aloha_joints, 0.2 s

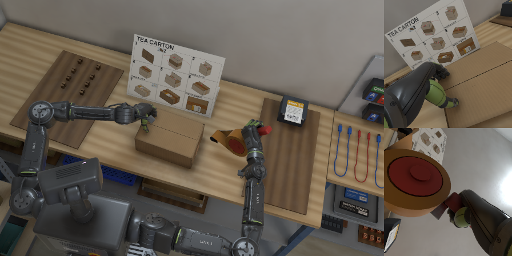R joints 56 97 -54 100 24 5 4, 539 -529 258, 88 -42 -20, 47 81 35, 0, tips 1 51 116, 19 31 78, 5 41 79, -9 28 78, -19 28 77. L joints 104 13 -96 92 67 -65 85, 528 -84 123, 1 -24 -97, -99 12 -4, 68, tips 15 -5 125, 21 -88 125, 4 -88 125, -12 -89 121, -27 -91 109. Torso joints 305. Base. Camera -348 -345 1582, 52 5 -85, 20 -98 7
[1.817, 0.232, -1.679, 1.609, 1.176, -1.130, 1.482, 0.71, 0.015, -0.005, 0.125, 0.021, -0.088, 0.125, 0.004, -0.088, 0.125, -0.012, -0.089, 0.121, -0.027, -0.091, 0.109, 0.971, 1.698, -0.938, 1.743, 0.415, 0.087, 0.072, 0.00, 0.001, 0.051, 0.116, 0.019, 0.031, 0.078, 0.005, 0.041, 0.079, -0.009, 0.028, 0.078, -0.019, 0.028, 0.077, 0.305, 0.000, 0.000, 0.000]

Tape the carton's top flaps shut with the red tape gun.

[1.796, 0.227, -1.702, 1.618, 1.137, -1.117, 1.509, 0.68, 0.014, -0.008, 0.125, 0.021, -0.088, 0.125, 0.003, -0.089, 0.125, -0.012, -0.089, 0.121, -0.027, -0.091, 0.109, 0.745, 1.698, -0.726, 1.735, 0.235, 0.201, 0.146, 0.00, 0.004, 0.063, 0.112, 0.018, 0.030, 0.072, 0.005, 0.039, 0.071, -0.008, 0.026, 0.070, -0.016, 0.027, 0.072, 0.304, 0.000, 0.000, 0.000]
